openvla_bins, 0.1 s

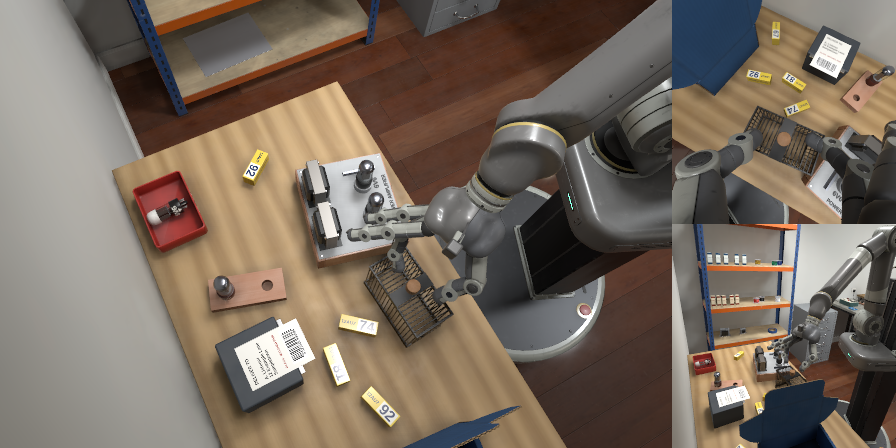R 138 85 806, -38 69 62, -79 -59 16, 57, tips 0 -41 175, 30 125 157, 0 39 178, -30 125 157. Base. Camera 943, 4 -38 -92

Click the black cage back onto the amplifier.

128 130 134 128 128 128 80 128 128 128 128 128 128 128 128 128 128 128 128 128 128 128
